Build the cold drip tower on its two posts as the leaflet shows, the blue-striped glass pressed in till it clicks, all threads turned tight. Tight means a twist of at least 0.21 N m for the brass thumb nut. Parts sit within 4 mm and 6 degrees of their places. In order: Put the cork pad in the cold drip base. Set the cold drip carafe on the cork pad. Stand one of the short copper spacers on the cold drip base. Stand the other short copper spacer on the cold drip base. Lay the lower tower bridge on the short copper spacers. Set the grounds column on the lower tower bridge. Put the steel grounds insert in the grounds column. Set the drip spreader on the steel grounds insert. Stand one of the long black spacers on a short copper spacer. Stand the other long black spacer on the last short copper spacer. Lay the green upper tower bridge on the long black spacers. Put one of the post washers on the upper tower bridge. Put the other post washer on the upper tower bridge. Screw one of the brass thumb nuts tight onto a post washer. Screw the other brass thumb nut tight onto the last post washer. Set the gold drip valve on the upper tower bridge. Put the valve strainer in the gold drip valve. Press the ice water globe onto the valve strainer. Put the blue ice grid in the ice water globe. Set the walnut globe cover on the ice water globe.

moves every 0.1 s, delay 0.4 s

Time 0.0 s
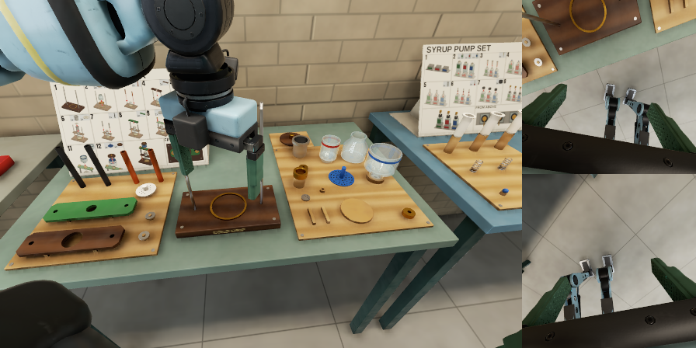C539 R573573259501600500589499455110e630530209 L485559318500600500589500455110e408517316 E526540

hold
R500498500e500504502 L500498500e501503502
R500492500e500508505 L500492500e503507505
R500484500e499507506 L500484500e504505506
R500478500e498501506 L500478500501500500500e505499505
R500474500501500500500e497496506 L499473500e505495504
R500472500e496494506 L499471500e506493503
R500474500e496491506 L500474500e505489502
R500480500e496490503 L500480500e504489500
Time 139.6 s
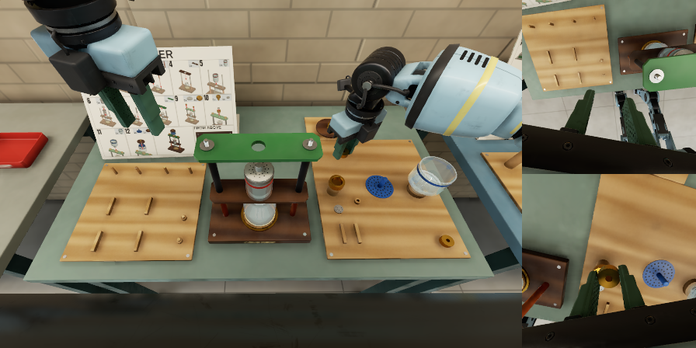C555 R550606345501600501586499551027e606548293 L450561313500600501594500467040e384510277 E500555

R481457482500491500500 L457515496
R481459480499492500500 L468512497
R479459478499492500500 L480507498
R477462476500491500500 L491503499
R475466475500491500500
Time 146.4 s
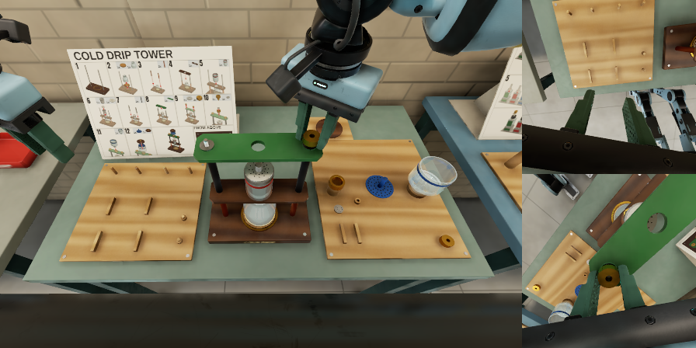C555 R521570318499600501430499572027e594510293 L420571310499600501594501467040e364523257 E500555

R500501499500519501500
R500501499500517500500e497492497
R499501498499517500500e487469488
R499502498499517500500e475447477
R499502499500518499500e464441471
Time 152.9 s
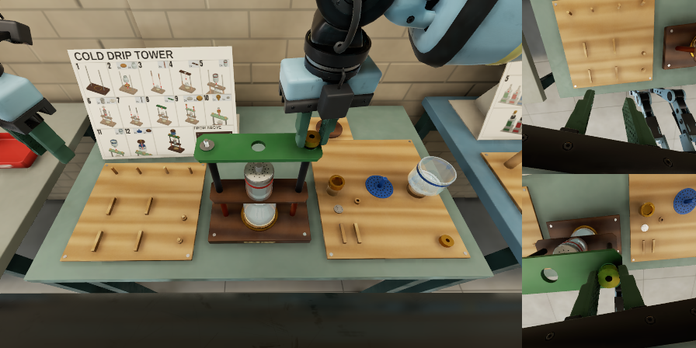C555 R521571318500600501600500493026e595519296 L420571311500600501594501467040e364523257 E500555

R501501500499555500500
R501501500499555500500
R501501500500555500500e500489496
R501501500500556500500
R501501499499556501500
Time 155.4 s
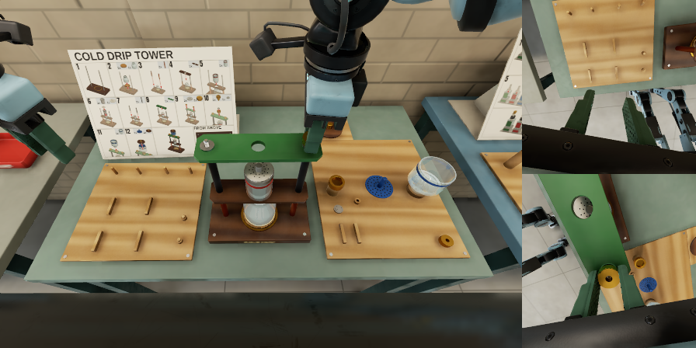C555 R522571318500600502514498599026e586490285 L420571311499600500594501467040e364523257 E500555

hold
R500500500500500500512
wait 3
R500500500500499500500
R500500500500485500500
R500501500500463500500
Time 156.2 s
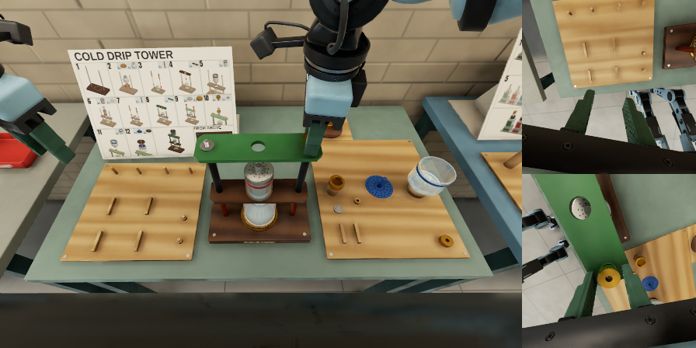C555 R522571318500600502515498599038e586490285 L420571311499600501594501467040e364523257 E500555

R500501500500449500500
R500500500500445500500
R500500500500445499500e506513506
R500500500501444499500
R499500500501445500500
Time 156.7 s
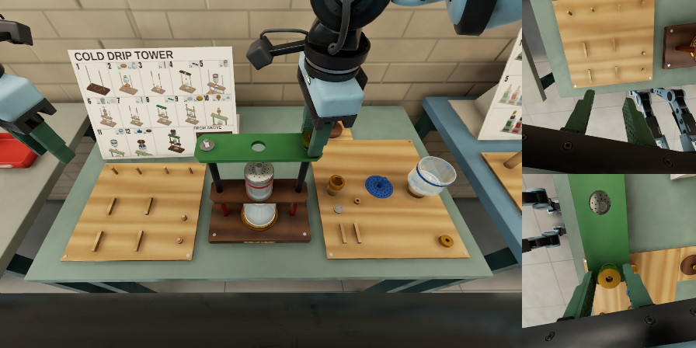C555 R522571318500600501468499595038e589495287 L420571311499600501594501467040e364523257 E500555

R500500500500445500500
R501500500500445499500e504512505
R500500500501445499500
R499500500501445500500e502510504
R500501500500445500500
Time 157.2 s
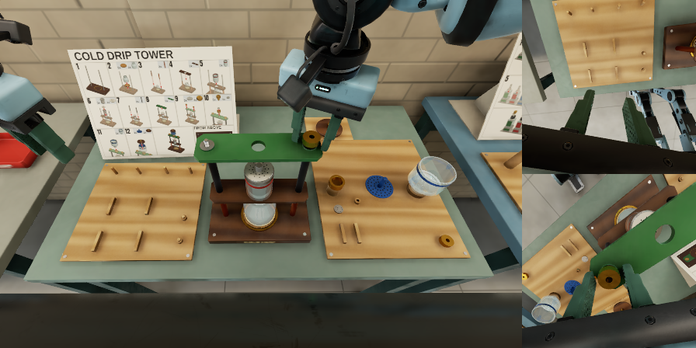C555 R521571318500600501402499520038e592503290 L420571311500600501594501467040e364523257 E500555

R500500500500445500500
R501500500500445499500e502511504
R500500500501445499500
R499500500501445500500e501509503
R500500500500444500500
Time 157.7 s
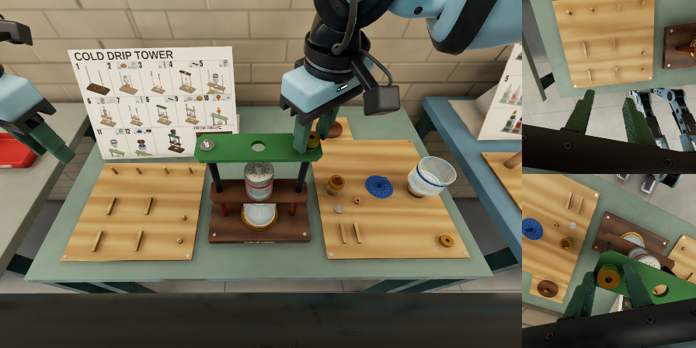C555 R521571318499600501434501425038e594509293 L420571311499600500594501467040e364523257 E500555

R501500500500445499500
R500500500501445499500e501507502
R500501500501445500500
R500500500500445500500
R500500500500445499500e500506502
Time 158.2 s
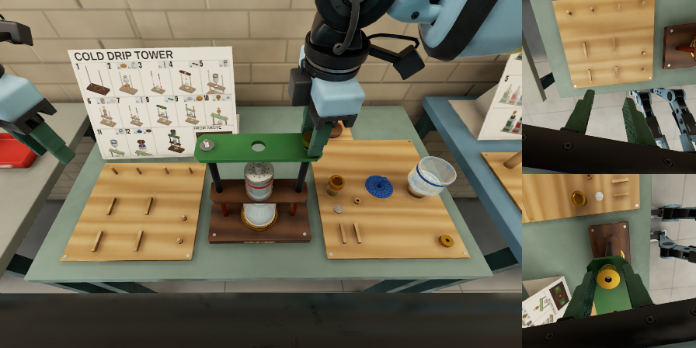C555 R522571318500600501532501405038e595515295 L420571311499600500594501467040e364523257 E500555

R500500500501444499500
R500500500500444499500
R500501500500445499500
R500500500501445500500e499507502
R500500500501445500500
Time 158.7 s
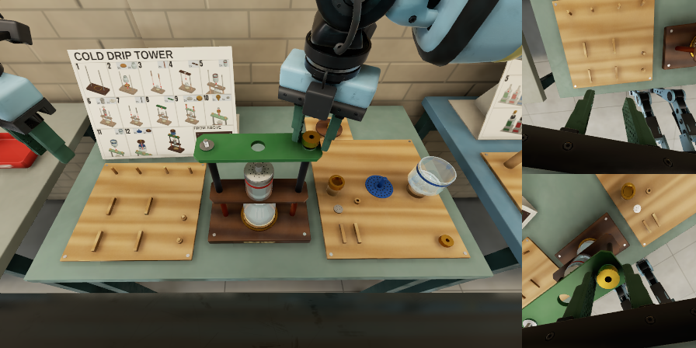C555 R521571318500600502598501481038e595519296 L420571311500600501594501467040e364523257 E500555

R500500500500445499500
R500500500500451499500e500504501
R500500500500460500500
R500500500500474500500
hold
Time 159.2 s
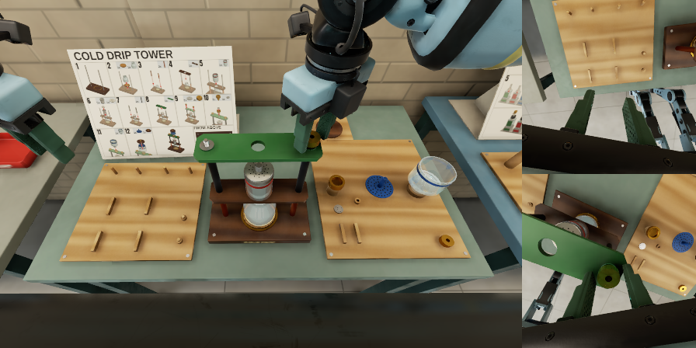C555 R522571318500600501566499575038e595524297 L420571310499600501594501467040e364523257 E500555

R500500500501498500500
hold
R500500500500500500462
hold
hold
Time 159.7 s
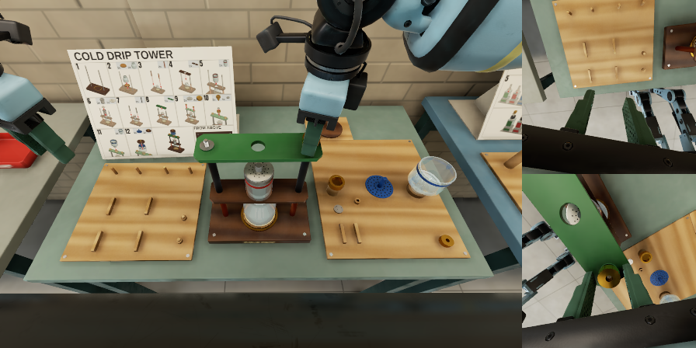C555 R522571317499600502530499595038e595525297 L420571310499600500594501467040e364523257 E500555

hold
R500500500500501500500
R500500500500515500500
R500500500499537500500
R500500500499551500500e501492498
R500500500499555501500
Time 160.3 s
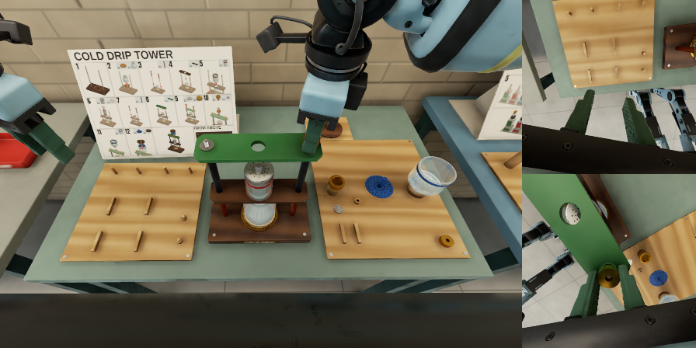C555 R522571318499600502531499595027e595525297 L420571310499600500594501467040e364523257 E500555

R500500500499555501500
R500500500499555501500e500491498
R500500500500555501500
R500500500500556501500
R500500500500556501500
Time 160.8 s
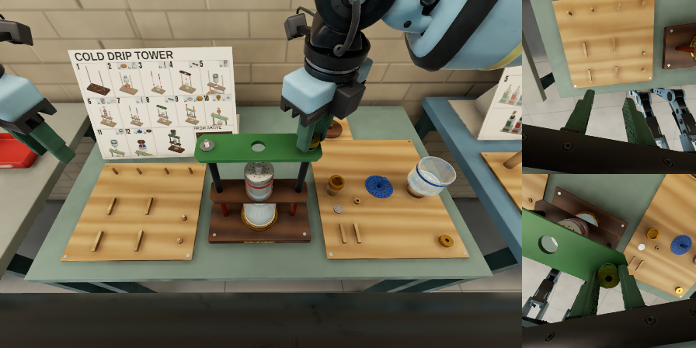C555 R522571318500600502589499546027e595522297 L420571311500600500594501467040e364523257 E500555

R501500500500555501500e501492497
R501500500500555501500
R501500500500556501500e500491497
R501500500500555501500
R501500500500555501500e501489496
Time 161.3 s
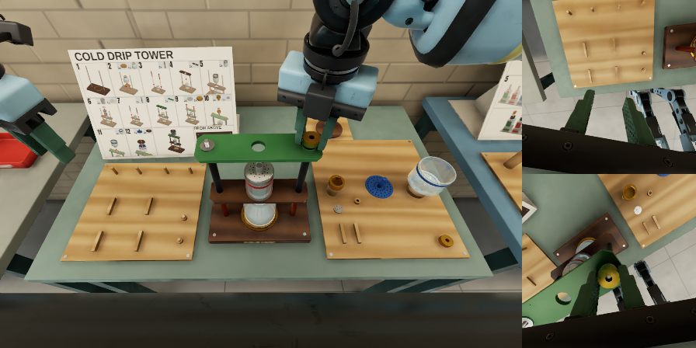C555 R521571318500600501584500446027e595517295 L421571311500600501594501467040e364524257 E500555

R501500500500555501500
R501500500499555500500
R501500499499555500500e498488496
R501501499499555500500
R501501499499556500500
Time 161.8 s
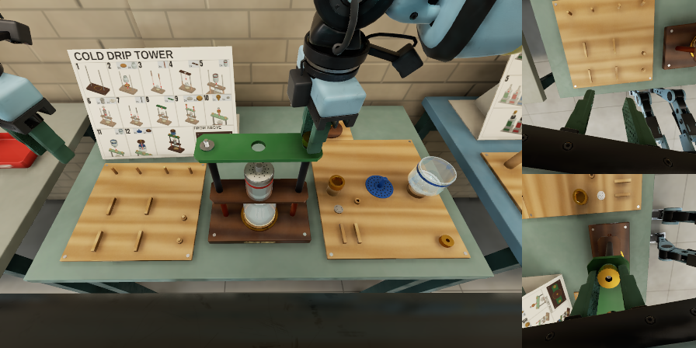C555 R521571318499600502485502401027e595513294 L421571311500600501594501467040e364523257 E500555

R501501499499556501500
R501501499499555501500e498488495
R501501499499555501500
R501501499499555501500
R500501499499555501500
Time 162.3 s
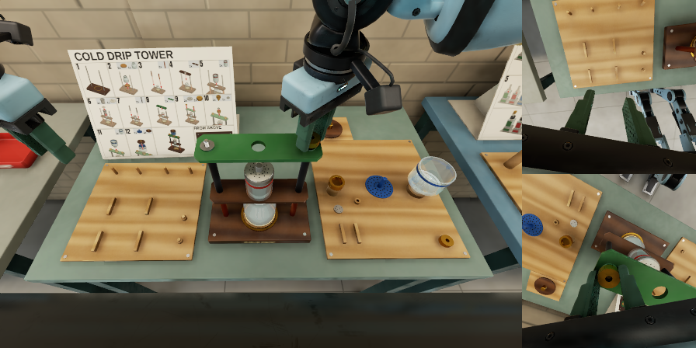C555 R521571318500600502407500464027e593507292 L421571311500600500594501467040e364523257 E500555

R500501499499555500500e494485494
R500501499499555500500
R500501499500556500500
R500501499500555501500
R500501499500546501500
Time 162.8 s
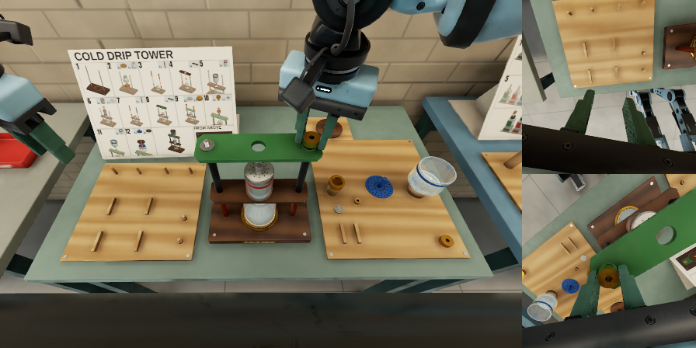C555 R521571318500600501416499554027e591500289 L420571311499600500594501467040e364523257 E500555

R500501499500532500500e494489495
R500501499500518500500
hold
hold
hold
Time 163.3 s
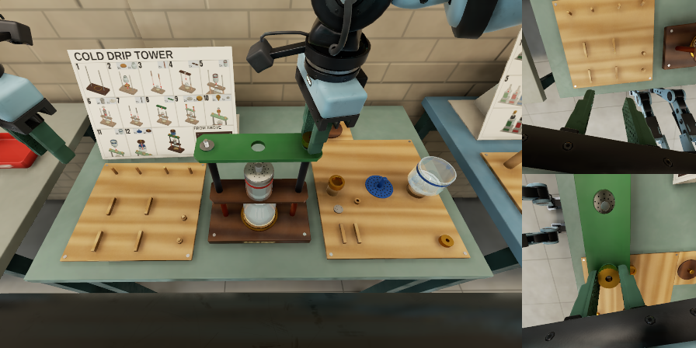C555 R522571318500600502495498600027e588493286 L420571311499600500594501467040e364523257 E500555

R500500500500500500500
hold
hold
hold
R500500500500500500511
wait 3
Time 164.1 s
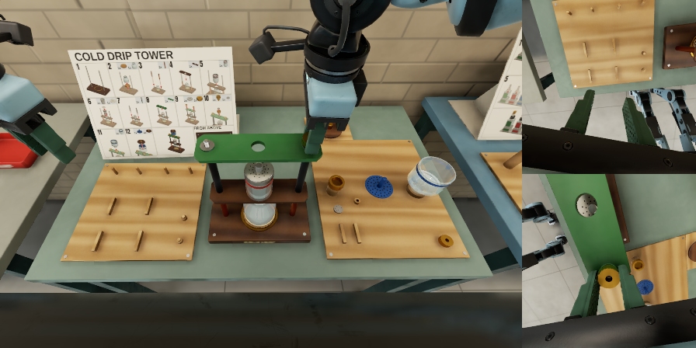C555 R522571318500600502506498600027e587492286 L420571311499600500594501467040e364523257 E500555

R500500500500497500500
R500500500500478500500
R500500500500457500500
R500501500500447499500
R500500500500445499500
R499500500500445500500e506512505
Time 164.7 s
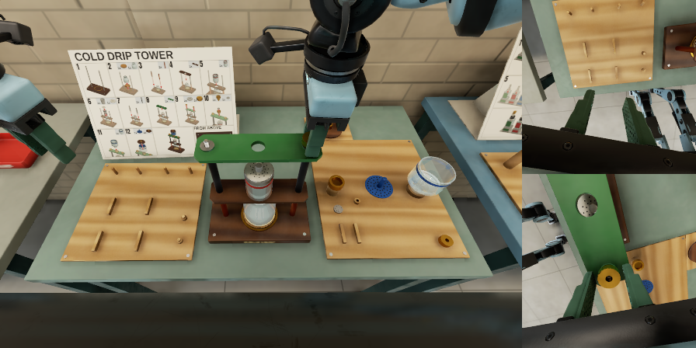C555 R522571318500600502500498600038e588494286 L420571311500600501594501467040e364523257 E500555

R500500500501445500500
R500500500501445500500
R500500500500445499500
R500500500501445499500e504511504
R500500500501445500500
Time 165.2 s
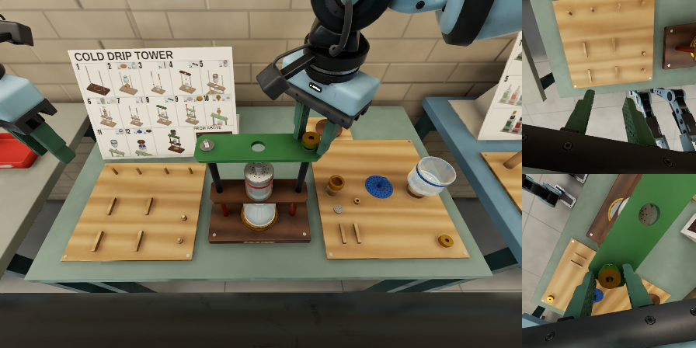C555 R521571318499600501416499554038e592501290 L420571311500600500594501467040e364523257 E500555

R500500500500445500500
R500500500500445499500e501510504
R500500500501445499500
R500500500500444500500
R500500500500445500500e502510503
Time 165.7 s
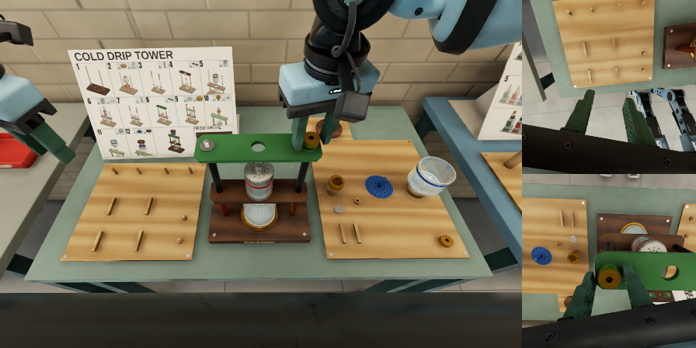C555 R522571318499600502411500454038e594509293 L420571311500600501594501467040e364523257 E500555

R500500500501445500500
R500500500501445500500e501507502
R500500500500444499500
R500499500500445499500
R500501500500445500500
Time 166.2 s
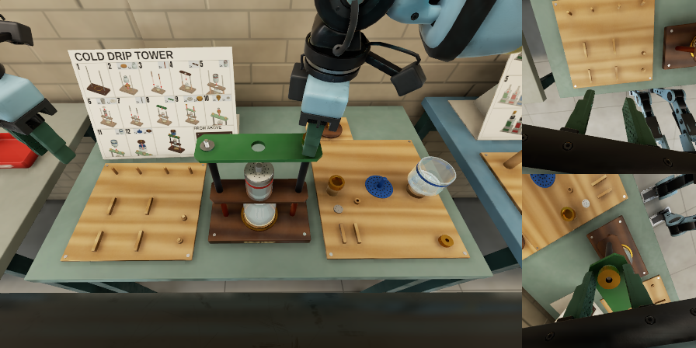C555 R522571318500600501495501400038e595514294 L420571311499600501594501467040e364523257 E500555

R500500500501445500500e500507502
R500500500501445499500
R500499500501445499500
R500501500500445500500e500508502
R500500500500445500500
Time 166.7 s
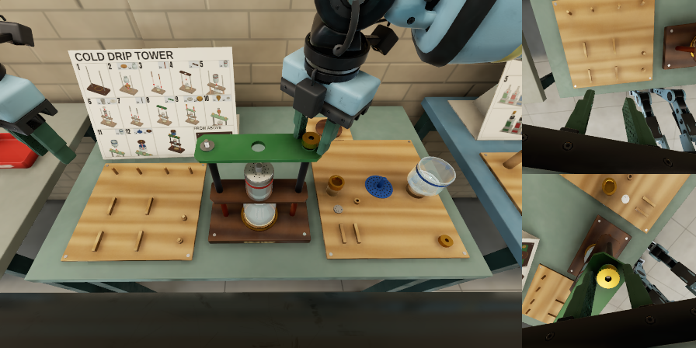C555 R522572318499600501589501455038e595519296 L420572311499600500594501467040e364523257 E500555

R500500500501445499500
R500500500501445499500e500504501
R500500500500446499500
R500499500500462500500
R500500500500481500500
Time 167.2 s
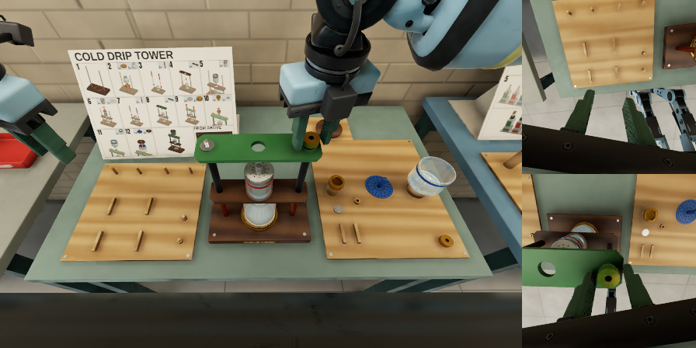C555 R522571318499600501589500546038e595524297 L420571311499600500594501467040e364523257 E500555

R500500500501493500500
hold
R500500500500500500500
hold
R500500500500500500462
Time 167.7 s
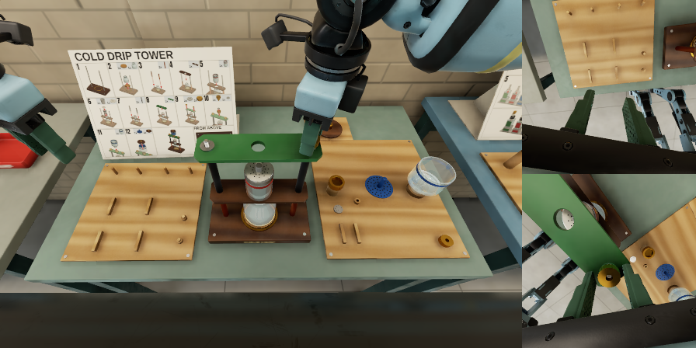C555 R522571318500600501540499592038e595525297 L420571311499600500594501467040e364523257 E500555

R500500500
hold
hold
R500500500500503500500
R500500500499521500500
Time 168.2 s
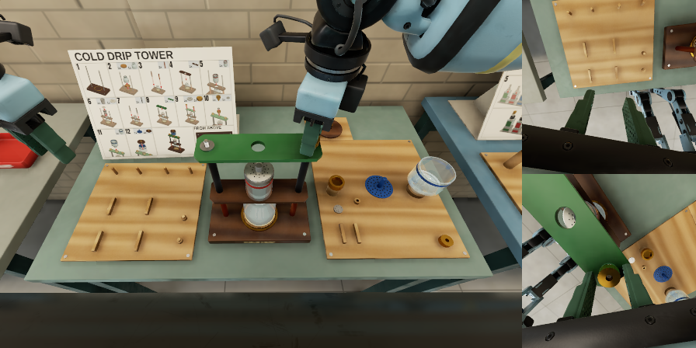C555 R522571318500600502539499592028e595525297 L420571311499600500594501467040e364523257 E500555

R500500500499542500500e499493499
R500500500499553501500
R500500500500555501500
R500500500499556501500e500492498
R500500500499556501500
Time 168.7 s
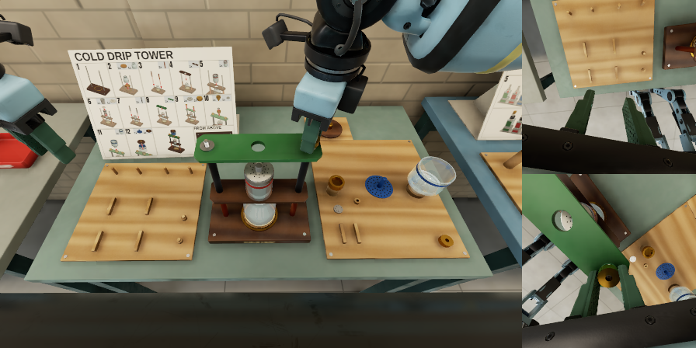C555 R522571318500600501566499575026e595524297 L420571311499600500594501467040e364523257 E500555

R500500500499555501500
R500500500499555501500e500493499
R501500500499555501500
R501500500500555501500e500491497
R501501500500555501500
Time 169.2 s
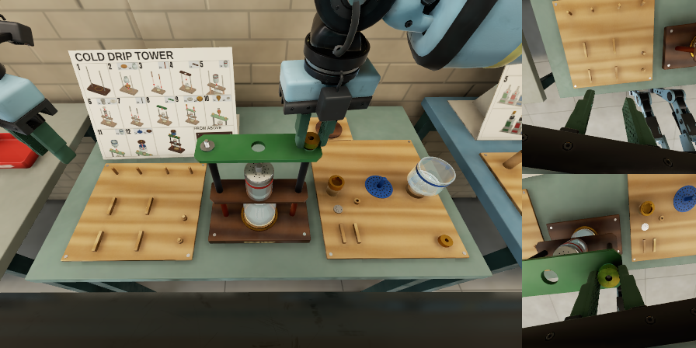C555 R521572318500600502600500490026e595521296 L420572311500600500594501467040e364524257 E500555

R501501500500556501500e500491497
R501501500500556501500
R501501500500555501500
R501501500499555500500e499488496
R501501499499555500500
